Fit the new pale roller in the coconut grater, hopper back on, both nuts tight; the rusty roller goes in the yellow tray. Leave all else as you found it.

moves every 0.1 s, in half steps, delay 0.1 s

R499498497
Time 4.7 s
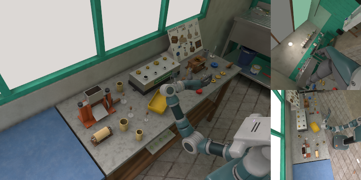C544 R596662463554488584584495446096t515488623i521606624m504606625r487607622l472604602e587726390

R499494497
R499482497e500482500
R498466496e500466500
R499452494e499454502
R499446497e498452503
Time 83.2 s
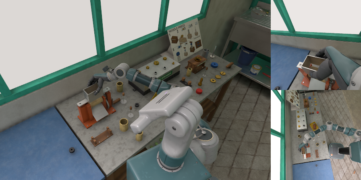C544 R443692453450574455432499573048t514513624i520576626m504576625r488576621l473576609e559671423

hold
hold
hold
R499506497e500498500
R499514497
R499518497
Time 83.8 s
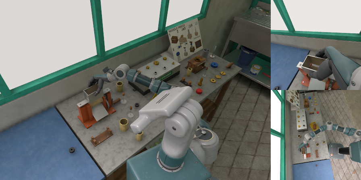C544 R443693453450574455432499573048t514513624i520576626m504576625r488576621l473576609e559672423

R499514497t501523496i501488498m500494499r500498500l499499500
R499508497500498500500t500508500i500496500m500498500r500499500l500499500
Rt500499500i500501500m500501500r500501500l500501500
R499500497500498500500t499499500i499501500m500501500r500501500l500502500
Rt499499500i500502500m500502500r500502500l500503500
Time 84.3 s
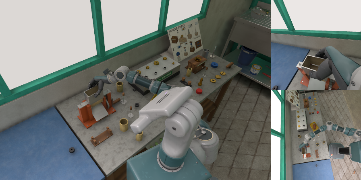C544 R443696453451574455432499573051t515512625i521577626m504577625r488577621l472576609e559673423

Rt499498500i500502500m500502500r500503500l500503500
Rt499495500i500507500m500506500r500506500l500507500
Rt500492500i500511500m500511500r500511500l500512499
Rt500494500m500509500l500511499
Rt501498500
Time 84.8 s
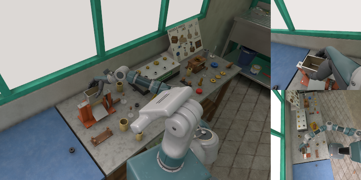C544 R443696453451574454431499573063t514506625i520585626m504584625r487584622l472585609e559673423

hold
R501482498r500501500
R505458503
R509440508
R508438510
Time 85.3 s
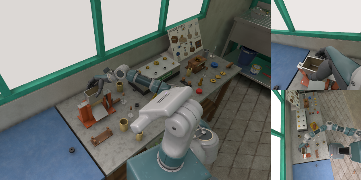C544 R444693454451574454431499573070t515504625i521590626m504589625r487590621l472591608e559671423

R506454506
hold
hold
R499500497
hold
Rt500499500i501501500m500501500
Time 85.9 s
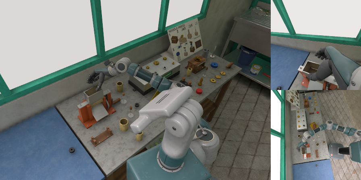C544 R445684455451574454431499573070t515504625i521590626m504589625r487590621l472591608e559667424

Rt500495500i501506500m500504500r500489499l500497501
Rt500489500i502511500m501510501r501467487l503475501
Rt500486499i502513499m502514501r502453463l507452486
Rt500489498i502510498m502513500r502463451l506453462
Rr501485461l502474452
Rr501497480
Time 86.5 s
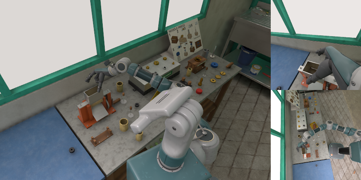C544 R445684455451574454431499573096t515489623i523605625m506604626r489540579l478539584e559667424

Rl500501486
Rr500500498l501500498
Rr500500498l501500498
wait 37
R516496501502502497500t500509502i500496501m500497500
R536492506505506492500t500514502i500491501m500491500
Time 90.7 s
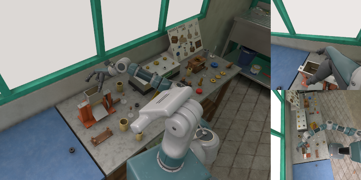C544 R445684455451574454431499573096t515488623i524605624m506606626r490540566l479539560e559667424

R559488512509510487500t500516501i500488501m500489500e548474507
R573490511512510481500t500512500m500489500
R587494515514512478500t500510500i500492499m500488500
R594504517515512476500t500512500i500491500m500488500
R597518519515514476500t500509500i500490500m500488500
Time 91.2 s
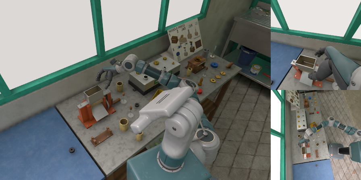C544 R461683459457583464437501578070t515507624i523591626m506592625r490540566l479539560e571662425

R592532519515512476500t500505500i500489500m500488500
R588546518514512478500t500503500i500491500m500495500
R580556516513512480500i500495500m500495500e556500486
R575568512510510480500t500503500i500497500
R571572512511510483500i500497499m500497499
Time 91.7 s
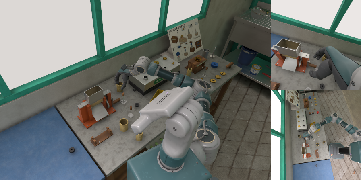C544 R485692465471594480447502585046t515516625i523576626m506578626r490540566l479539560e588660422

R565578513511510483500t501512498i500493499m500493498r500501498l500501498
R563580512511510483500t500501500i501500500m501500500r500501500l500501500
R559584512510508485500i500502500m500502501
R556586509509508487500r500500501l500500501
R545584507508506488500m500501500
